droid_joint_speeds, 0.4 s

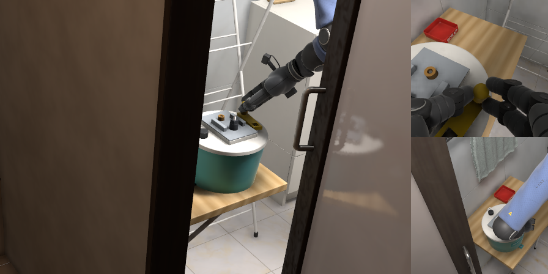R joints 125 23 -142 127 -78 -15 -31, 697 -337 195, 37 -54 -76, -82 -57 0, 12, tips 0 -18 176, 15 18 178, -15 14 177. Torso joints 637. Base. Camera 1647 1129 1083, -42 -75 -50, -89 44 10

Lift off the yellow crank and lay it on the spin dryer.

[-0.01, 0.00, 0.00, -0.01, 0.00, 0.00, -0.01, 1.00, 0.000, 0.002, -0.002, 0.000, 0.002, 0.002, 0.000, 0.000, 0.002, -0.001, 0.000, 0.000, 0.000]
